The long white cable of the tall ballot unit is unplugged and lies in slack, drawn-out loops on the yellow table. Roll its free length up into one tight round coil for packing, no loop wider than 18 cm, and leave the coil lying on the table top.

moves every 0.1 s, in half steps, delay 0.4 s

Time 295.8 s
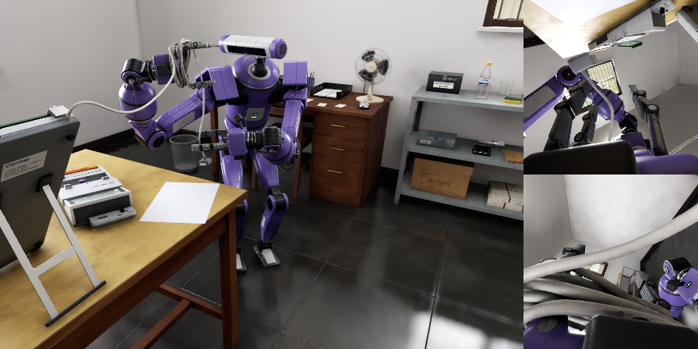C524 R458538560599487492512599491099e390614613 L448606562401513508491492401070e526636630

hold
L497502500
L496502501500500500460
L496500501500500500460
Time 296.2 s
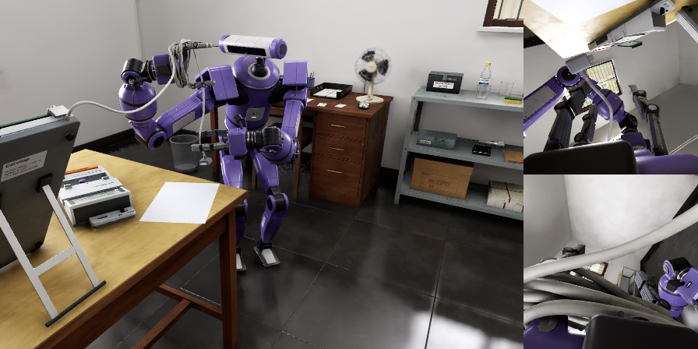C524 R458538560599487492512599491099e390614613 L448606562401513508491492401070e526636630

L499500501500500500460
hold
L500500500500500500460
L500498500500500500460
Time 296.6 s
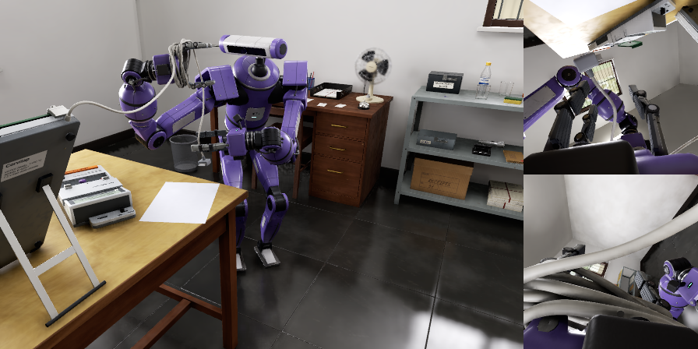C524 R458538560599487492512599491099e390614613 L447606562401513508491492401070e526636630

L500498500500500500472
L500500500
hold
hold
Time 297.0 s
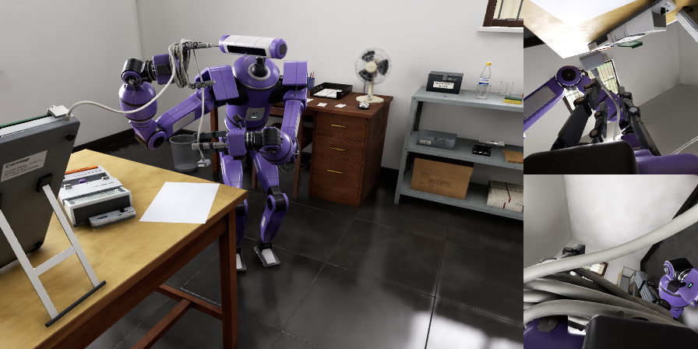C524 R458538560599487492512599491099e390614613 L447606562401513508491492401019e526636630

hold
R495502507501496499509 L495504467484498500500
R489504515503492497500 L491506436469496501500
R485504516503490497500 L491508433462496499500
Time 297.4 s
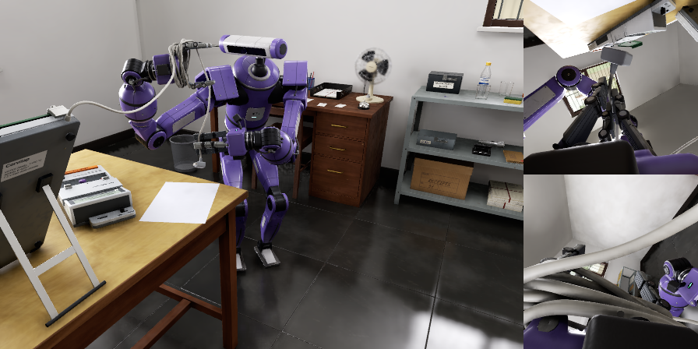C524 R458538560599487492512599491099e390614613 L447606562401513508491492401002e526636630

R485502516503490497500 L492508443462494499500
R487502519503490497500 L496502453462494499500
R487502519504490499500 L498496459462494496500
R488502516503490500500 L498490462463494495500
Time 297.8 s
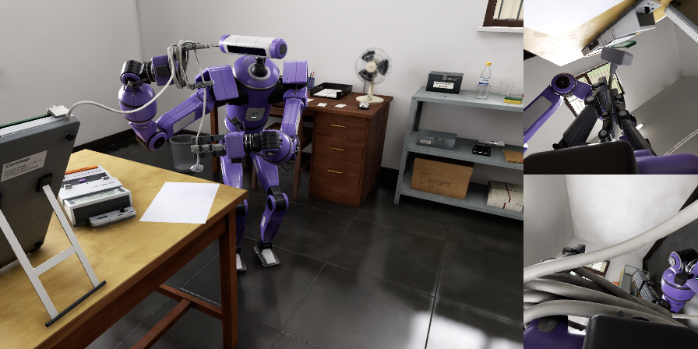C524 R456539562599486496514599493099e390615614 L446607553401513505492477403002e526631627

R486500518503490500500 L498486464463496495500
R488500516504490499500 L499482469462496496500
R488500516504492499500 L500480470462496496500
R489502515504492502500 L500480473463498495500
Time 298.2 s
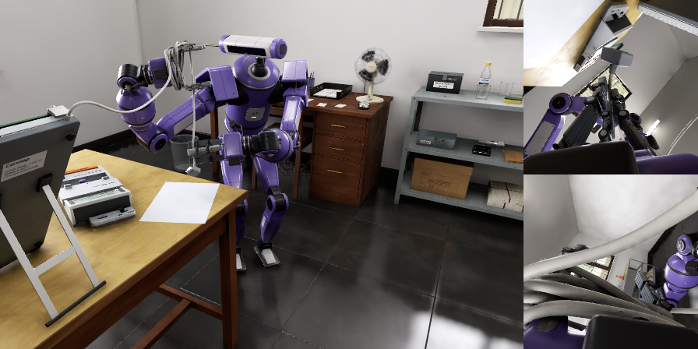C524 R453540565599484503517599496101e390617614 L445606543401515498494451413003e526624622

R489502515504492502500 L500478476463500495500
R491502514504494502500 L500476476462500496500
R489504515504494502500 L501474477463500498500
R489504515504492502500 L500472479463500498500
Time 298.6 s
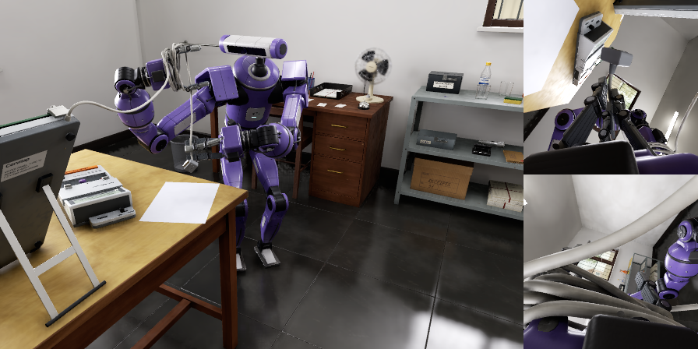C524 R450541568598481509519598499101e391619614 L444601537402516492494428430002e526618620

R491502514504492502500 L501470480462500496500
R491502514504494502500 L503468482462502496500
R492504515504494502500 L501466483462502496500
R491504514504494502500 L500466484462502496500
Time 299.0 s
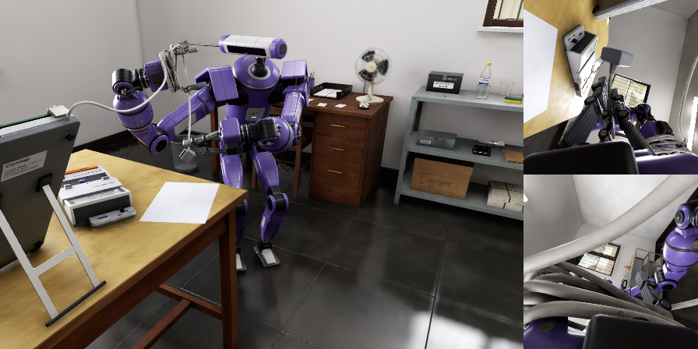C524 R448542571597481514519598502101e391619615 L444595532402516488491412453002e526612617

R491504514504494502500 L499464487463502495500
R491504514504494502500 L501462489463502495500
R491504514504494502500 L499462490463504495500
R492504512 L498462491462504493500
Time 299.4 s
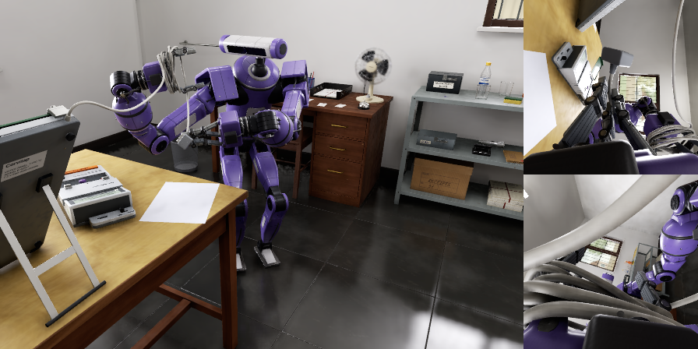C524 R446543573596480519520598504100e391620615 L444587529402515486488403480002e525606615

R492506512503496503500 L498462494462504493500
R493506514503494503500 L497460497462504493500
R494504511504496502500 L497460497466504495500
R497502508504498502500 L500476497479502497500
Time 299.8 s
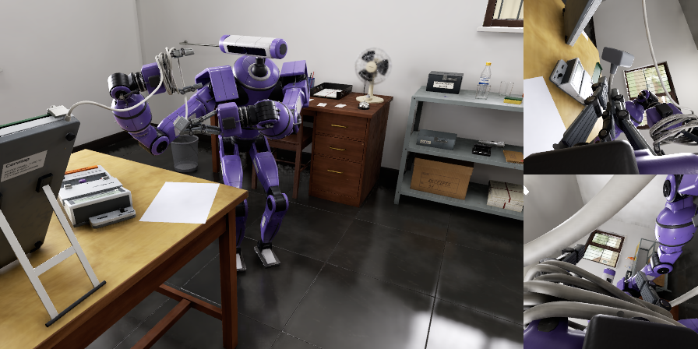C524 R444544576595479523520598506100e391621616 L443579527402515485484402508002e525599613

hold
hold
hold
hold
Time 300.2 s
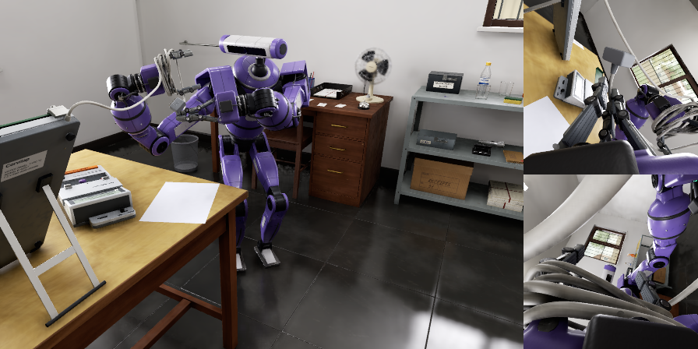C524 R442545577594479526520598507100e391622616 L442570527402515484481408533002e524593612

hold
hold
hold
hold
hold
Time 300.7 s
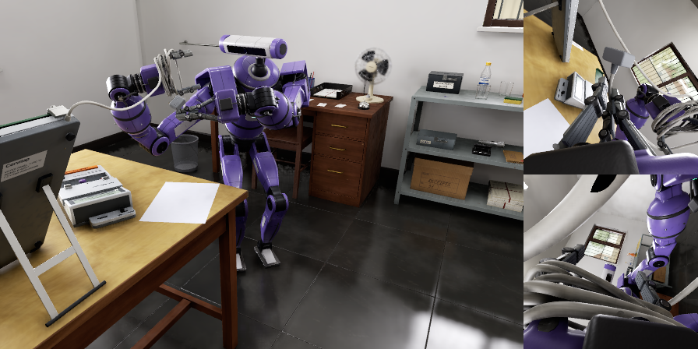C524 R442545578594479527520598507100e391622616 L442570527402515484481408534002e524592612

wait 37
R498504507504498502500 L499482499483502496500
R494506511 L496464501468504494500
R492508512504498502500 L496456504464506492500
R493508514503496503500 L497456508464506492500
R495508512504496504500 L498454510464506492500
R495508512505496503500 L495454512464506492500
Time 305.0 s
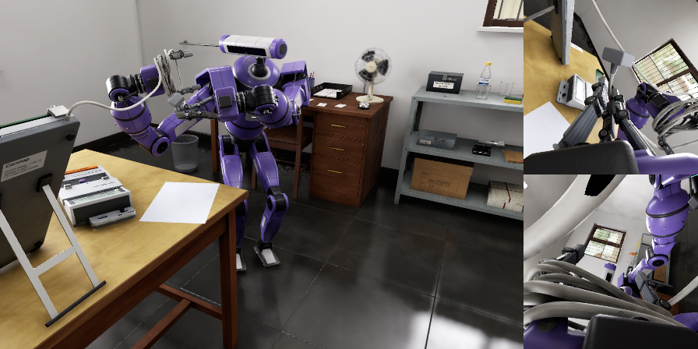C524 R442546578594479528520598507100e391622616 L441567527402515484480412542002e524591612

R495508512 L492454515464508492500
R495510510503498503500 L493456517464508492500e506470498
R497510508 L493456519464508492500
R499510508 L493456519464508492500
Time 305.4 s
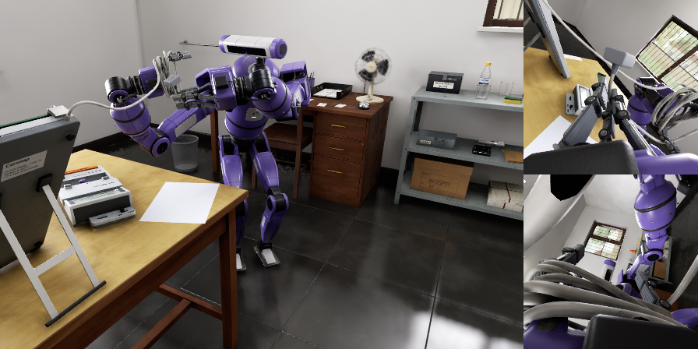C524 R440547580593480531519598507100e391623617 L440558530403517485477427565002e523585611

R498510510503500503500 L490456525464510492500
R497510508503498503500 L490458528464510492500
R500510506 L490460528465510491500
R501512504503500503500 L491462529464510489500
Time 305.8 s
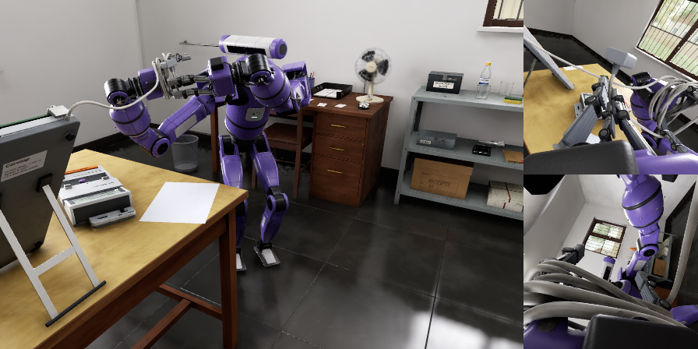C524 R439549581592480532519598507100e391624617 L437549534403520487478449583002e523579611

R500512506 L489464533464510489500
R501510504503502503500 L489464536464510489500
R504512504501502504500 L489466536464510489500
R504512504 L489470539465508491500
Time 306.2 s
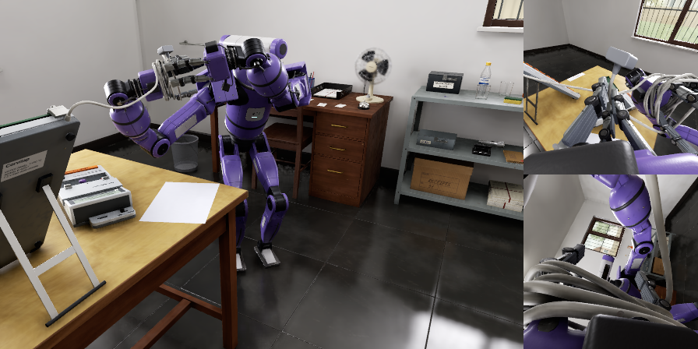C524 R438550582592481534518598506100e391624618 L434542540403523489482470594002e522574611

R503512503501502501500 L489474542465508491500
R503512500501502501500 L492476542462508491500
R504512499500502503500 L492478545462508491500
R506512500500504503500 L493480546465508491500
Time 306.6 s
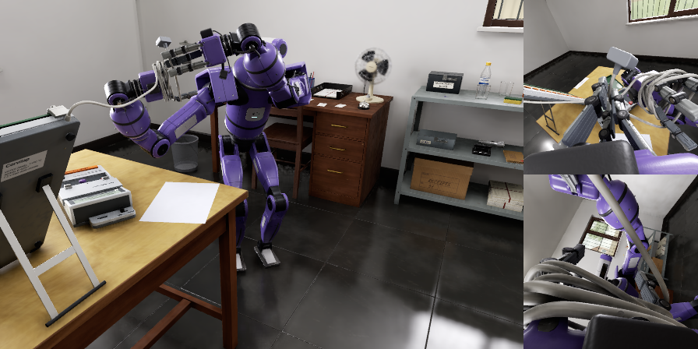C524 R439552583593483534517598504100e391625618 L431535549405529489489501599002e522571612

R506512500500504503500 L494484548465508491500
R506512498500504503500 L494486548464508492500
R507512496498504504500 L499488544464508492500
R509512498497504503500 L502492538464510492500
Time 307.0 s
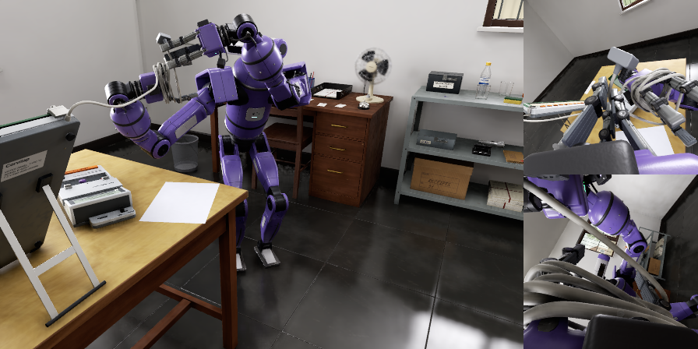C524 R439554583593484533516599502100e391626619 L429531558407533485495528596002e523572612

R509512498497506503500 L505498530465512494500
R509514495497506503500 L507502523465514496500
R510514494497506503500 L509504519465514496500
R512514492496506504500 L510506518465514496500
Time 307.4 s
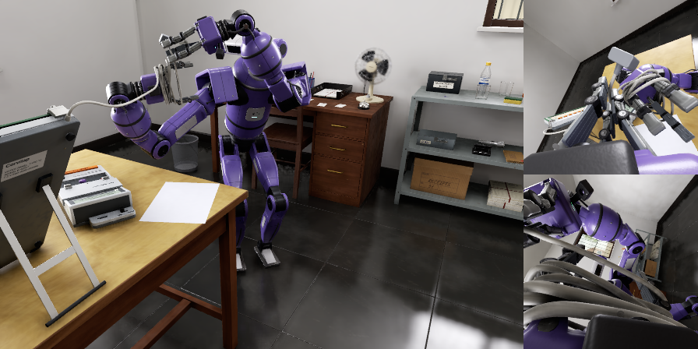C524 R440555583594486531515599499100e391627619 L428529568408535481503553585001e525574611

R512512492496508504500 L512506516465516496500
R512512492496508504500 L513508515465516496500
R513512491496508504500 L513510512465514496500
R513512488496508504500 L513510512466514498500
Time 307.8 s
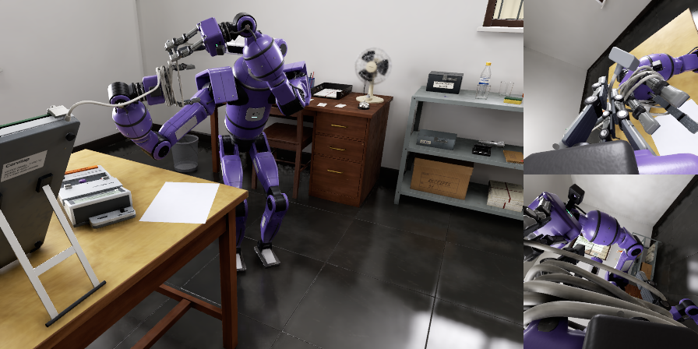C524 R442557582595488528514599495100e391628620 L429531572408534481513573568001e528577610

R512512489496508504500 L516512512466516498500
R513512488496510504500 L518514511466516501500
R516510485494512502500 L519516510466516504500
R516510485493512504500 L521518508470514505500
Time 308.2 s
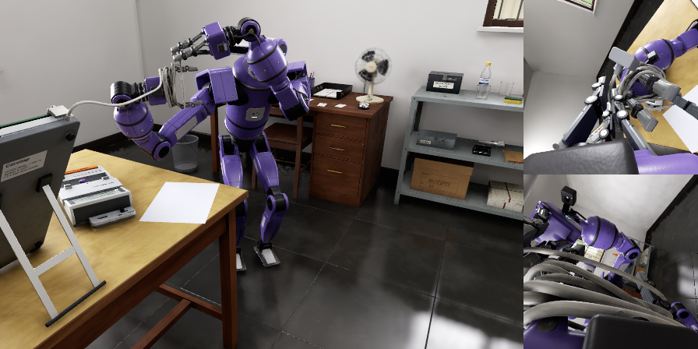C524 R444559580597492523511599489100e392628620 L432533575407532482521587544001e531582610

R510506491 L514512504481508503500
R503502497 L504504502
hold
hold
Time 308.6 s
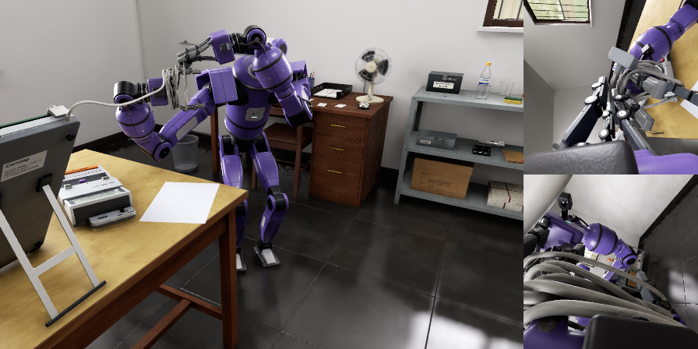C524 R447561578598494517508598485100e392629621 L435536577405527485524595521001e535589610

hold
hold
hold
hold
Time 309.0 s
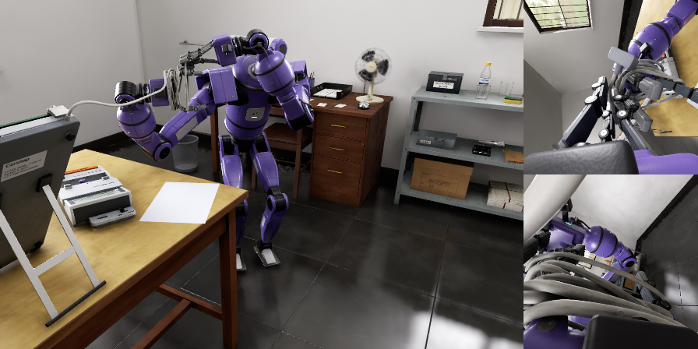C524 R448562577599496514507598482100e392629621 L437538578404525486523596512001e537592611

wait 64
R497516479493498514500 L508510485494498500500
R493532456487496528500 L516524467489496496500
R489540445485494535500 L520532459488494495500
R489540445485496535500e474426480 L517534461489492496500
R486540448484496533500e464416492 L515536463489492496500
R485542447484496533500e465410496 L514538461489490494500
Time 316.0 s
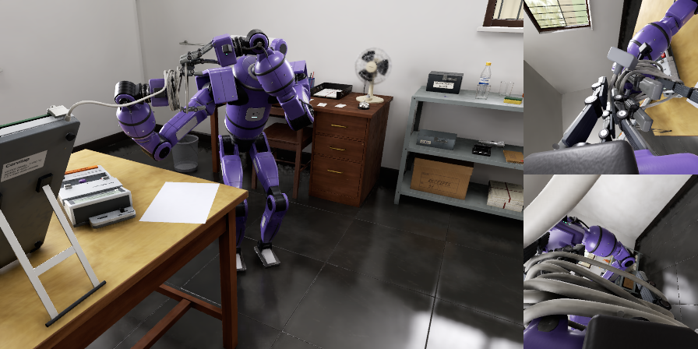C524 R448563575599500515503598480100e391627620 L437538577404525485524597511001e537593611

R484544445484496533500e472410495 L512542460490488495500
R482544444485496535500e482412495 L512548460492488497500
R479546443485496535500e495418486 L510550459492488497500
R478544442484496533500e505428485 L507552459492488497500
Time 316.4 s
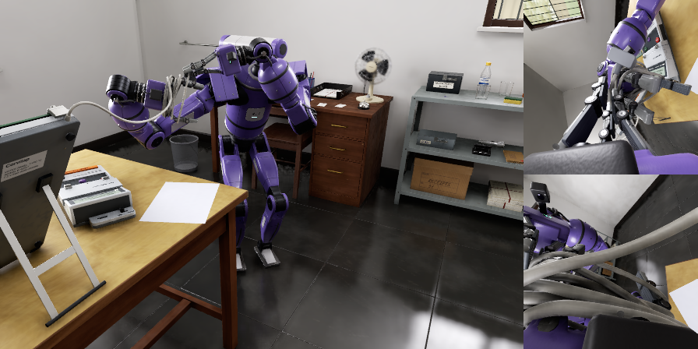C524 R446572563595526518481593467100e387612615 L441546568406526478526596503001e541597611

R478546442484498533500e513442481 L507556459492488497500
R477548440484498533500e521456476 L505560458493486495500
R477550440484496533500e530470471 L504562456495484497500
R477548440484496533500e530472474 L501564456496484498500
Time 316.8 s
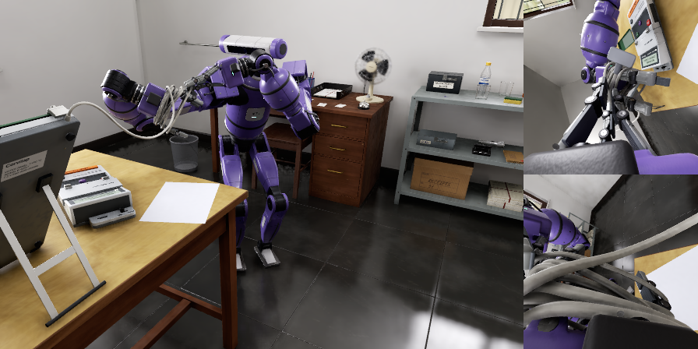C524 R442582551584551518461580454100e383593613 L443556559409528469529596499002e543602613

R475548439484498533500 L500566457496486498500
R473548439484498533500 L498568456499486499500
R474550437484496533500 L496570453499484499500
R474550437484496533500 L493574453499482499500
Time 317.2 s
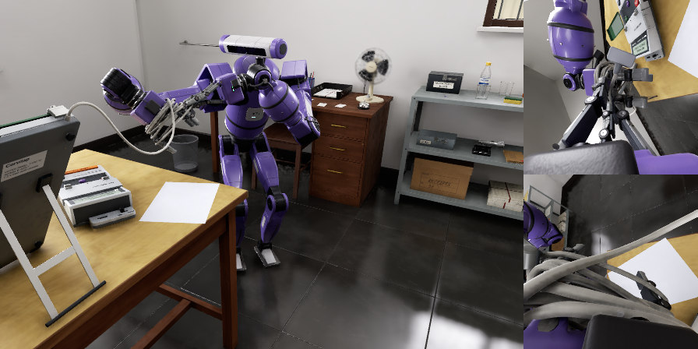C524 R437593538569571513446562443100e388583607 L444569549413528459532595497002e544609615

R474550437484496533500 L491576454500482500500
R474548437484496533500 L490576453501484501500
R473548436482498534500 L488580450503484500500
R473550436482498534500 L485582449504484502500
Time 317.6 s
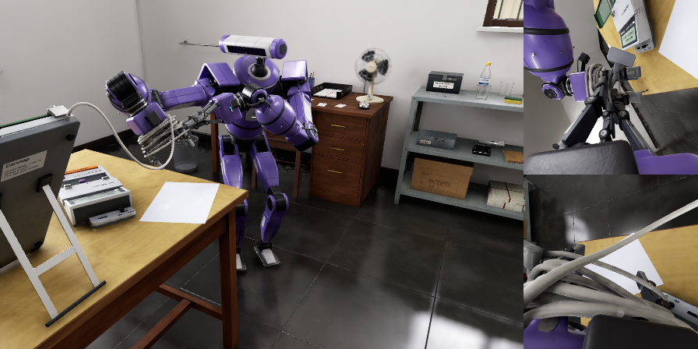C524 R433602527551586506437542435100e396580600 L444582540418528451533594499002e543616617

R473550436484496533500 L483584451504484502500
R474548435482496532500 L482584446505484503500
R473548430482496532500 L478586442507484502500
R473544433484496530500 L478584442508486501500
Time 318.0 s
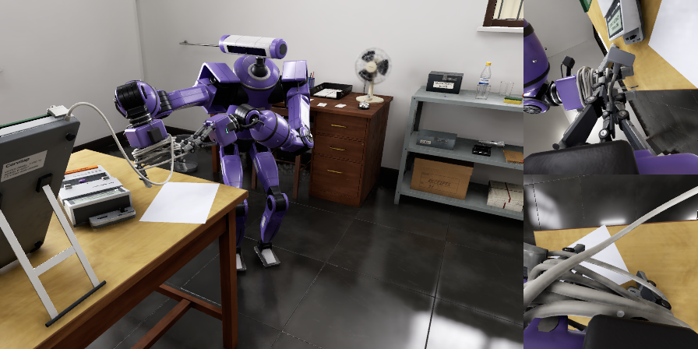C524 R427615511525597495433514427100e405580595 L441600528425528441533594503002e538621620

R484524458489498518500 L487556464508490501500
R498502486 L498526489
hold
hold
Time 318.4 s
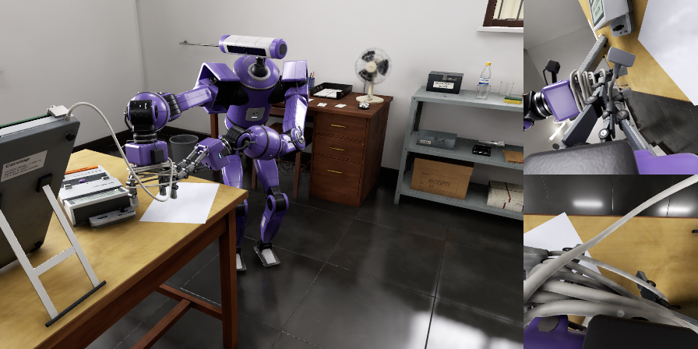C524 R420627496502598483436488424099e415581590 L437617515430527434530595508002e529622621

hold
hold
hold
hold
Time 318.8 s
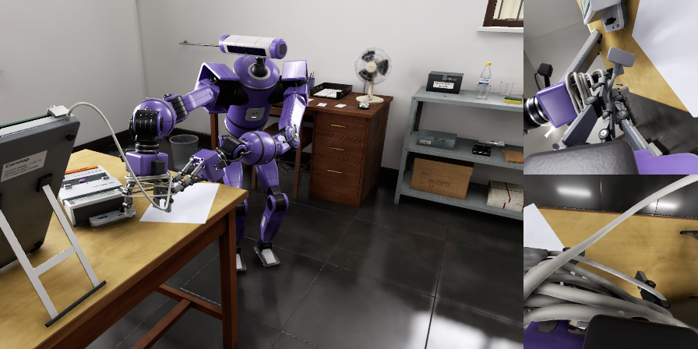C524 R418631491494597478439479423099e420582588 L435623511432527432529595510002e525620621

hold
hold
hold
hold
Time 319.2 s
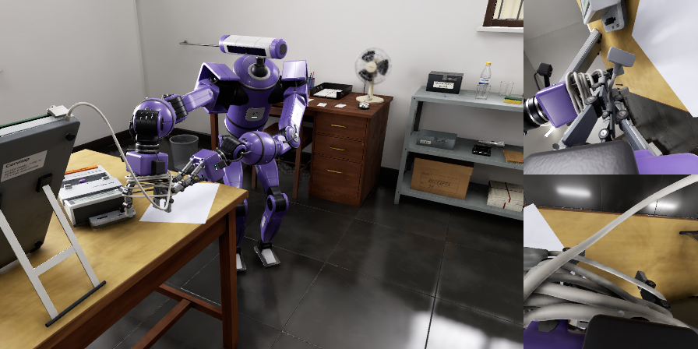C524 R418631491494597478439478423099e419582588 L435623511432527432529595510002e525620621

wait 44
R498532491499502501500 L496550493
R494564484497502505500 L492586485507496499500
R497560487 L495580488
R502530496 L499548496506496498524
R503504503 L500522503
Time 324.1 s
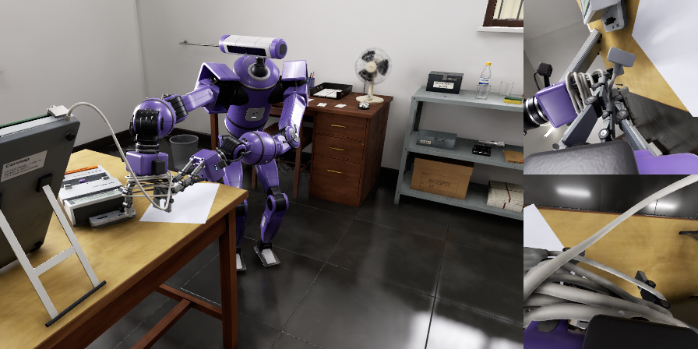C524 R418631491493597477439478424099e419582588 L435624510432527432529595510002e525620621

L501514507
L504514507512498495500
L507506507516500488500
L512498513521500481500
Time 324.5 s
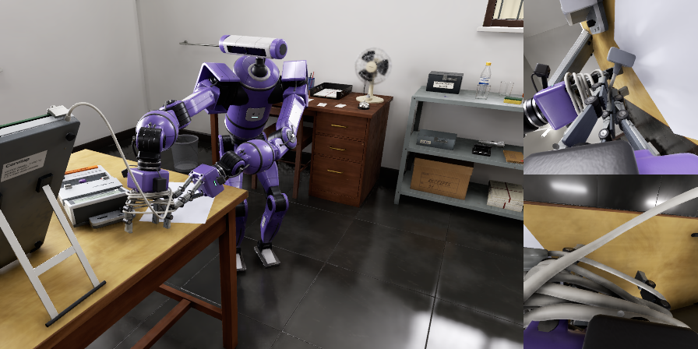C524 R418643489490597476440475424099e422587588 L435636508433528431528595511002e522621622

L519498521524500476500e504478489
L527496527527500473500
L533490532526500475500
L540482536521500479500
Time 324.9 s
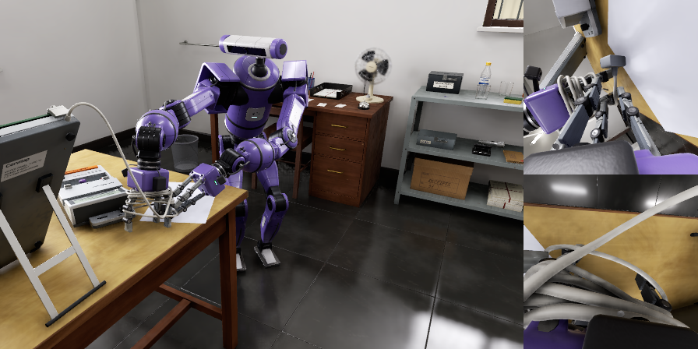C524 R418642488491597476440476424101e421587588 L436638510435537433534592519026e523621622

L540476542516500485500
L535472536509500492500
L525474526
L512484513
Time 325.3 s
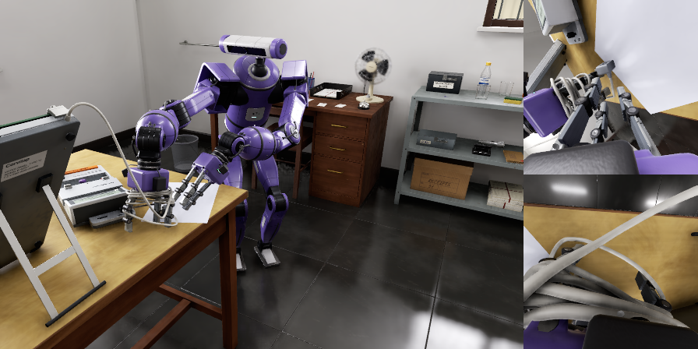C524 R418642489491597476439476424101e422587588 L442636517445560442550580535026e525616619

L504496504
hold
hold
hold
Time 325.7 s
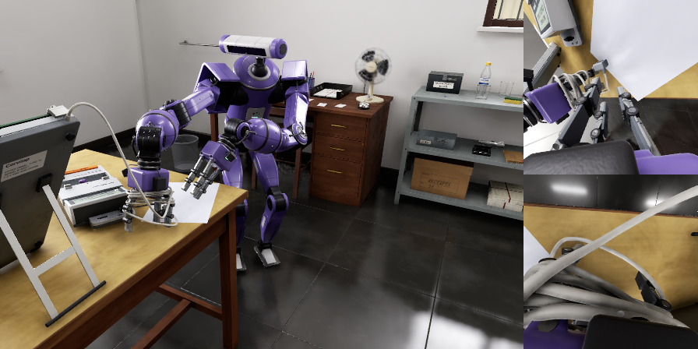C524 R418642489491597476439476424101e422587588 L449630523448565445553575539026e532617618

hold
hold
hold
hold
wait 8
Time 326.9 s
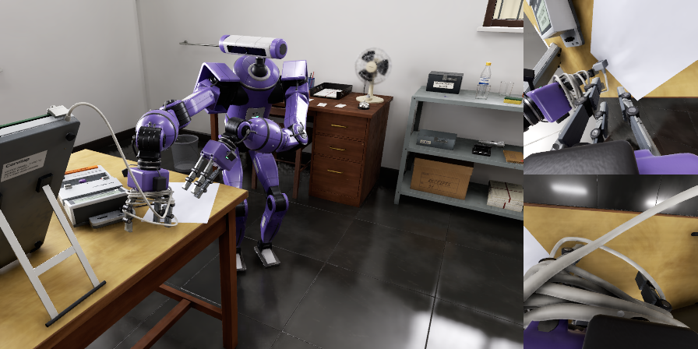C524 R418642489491597476439476424101e422587588 L449630524448566446553575539026e533617618

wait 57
R500500500500500500490
R500500500500500500490
R500498500500500500490
hold
R500498500500500500490
R500500500501500501490
R501500501501500501490
R501498501500500500490
hold
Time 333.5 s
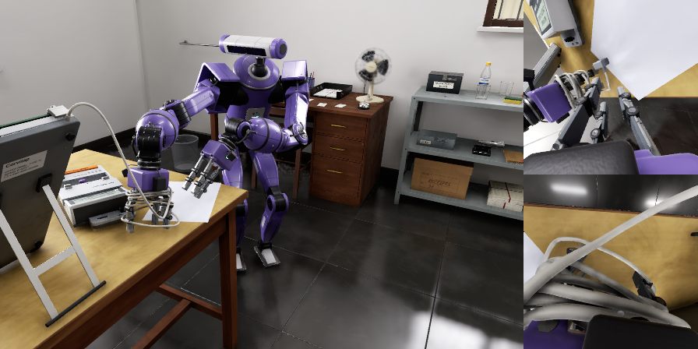C524 R418642489491597476439476424091e422587588 L449630524448566446553575539026e533617618

R499498501501500499490
R500500500501500499490
R503500500500500500490
R500500500500500500490
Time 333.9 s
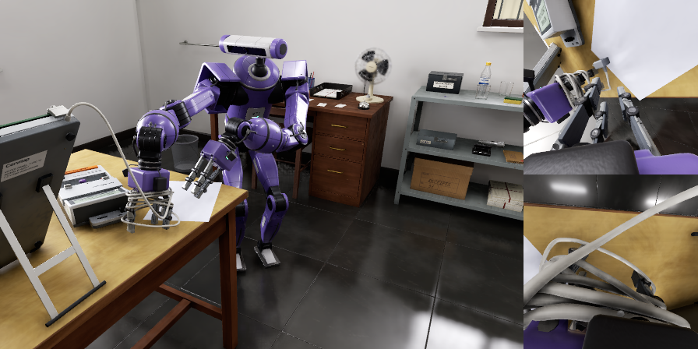C524 R418642489490597476439475424082e422587588 L449630524448566446553575539026e533617618

R499498501500500500490
R500498500500500500490
R500498500500500500490
R501498501500500500490
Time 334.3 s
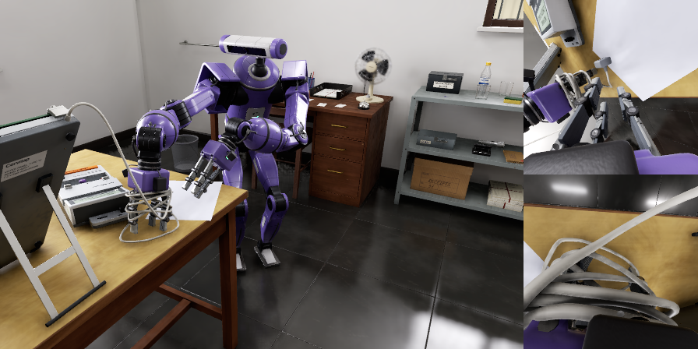C524 R418642489491597476439476424065e422587588 L449630524448566446553575539026e533617618

R501500501500500500490
R500500500500500500490
R500500500500500500490
R500498500500500500474
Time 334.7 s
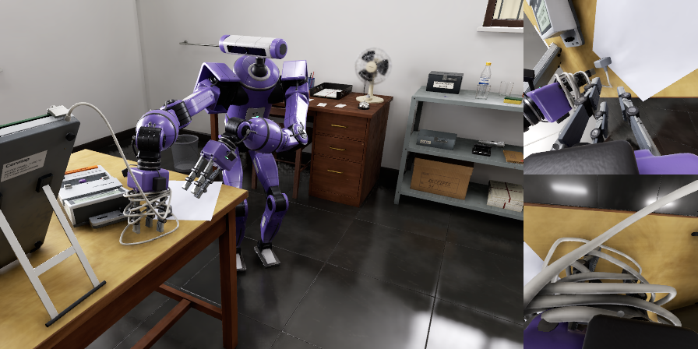C524 R418642489491597476439476424046e422587588 L449630524448566446553575539026e533617618

hold
hold
hold
hold
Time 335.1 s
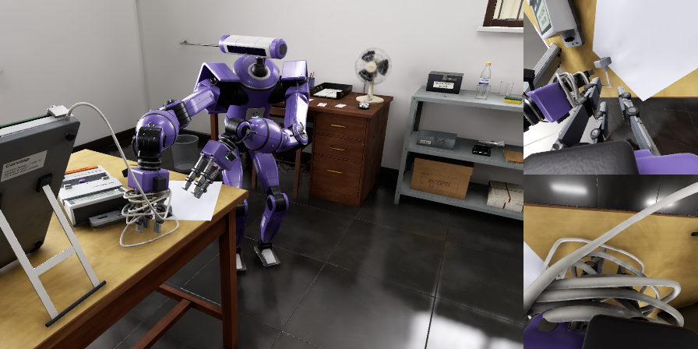C524 R418642489491597476439476424029e422587588 L449630524448566446553575539026e533617618

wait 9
L499492501488504492540
L497486503475508487540
L498486504470510484540
L497486503470510484540
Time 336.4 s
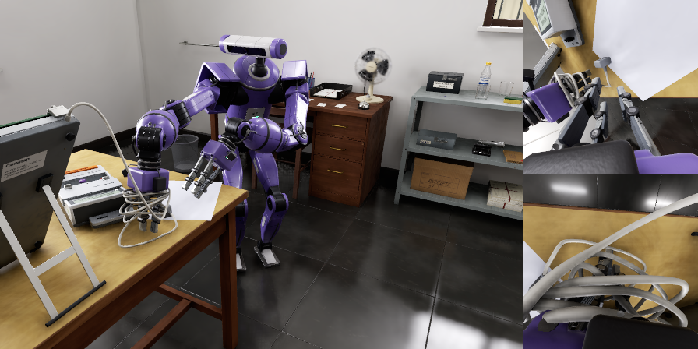C524 R418642489491597476439476424006e422587588 L449630524448566446553575539026e533617618

L496484501470510484540
L494484502468512485540
L496486501470512487534
L497486500471510485500
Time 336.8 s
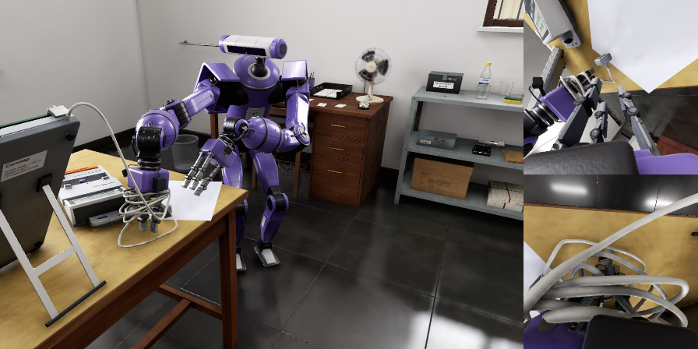C524 R418642489491597476439476424006e422587588 L448628524451560437563574523032e535619618

L494486500470510484500
L493486498470510484500
L492486497471510485500
L492486497470510487500
